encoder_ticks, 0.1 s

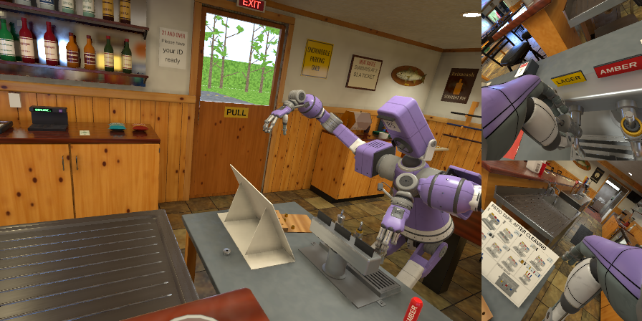R joints 17 116 36 74 118 -71 -6, 522 -453 424, 12 7 -99, 98 12 12, 96, tips 15 -12 123, 21 106 124, 4 106 125, -13 107 122. L joints 145 53 -107 132 67 -90 106, 469 185 182, -1 -3 -100, -89 -46 3, 33, tips 15 -23 125, 24 -71 126, 6 -71 125, -10 -40 66. Torso joints 355. Base. Camera 1318 645 670, -46 -83 -30, -89 45 12
2238,3363,2458,2892,3395,1246,1979,96,15,-12,123,21,106,124,4,106,125,-13,107,122,3693,2656,830,3549,2805,1019,3252,33,15,-23,125,24,-71,126,6,-71,125,-10,-40,66,355,0,0,2048

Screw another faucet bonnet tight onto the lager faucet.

2238,3362,2458,2893,3396,1246,1979,96,15,-12,123,21,106,124,4,106,125,-13,107,122,3697,2522,814,3451,2937,856,3588,32,15,-24,124,24,-72,126,6,-71,125,-10,-40,66,356,0,0,2048
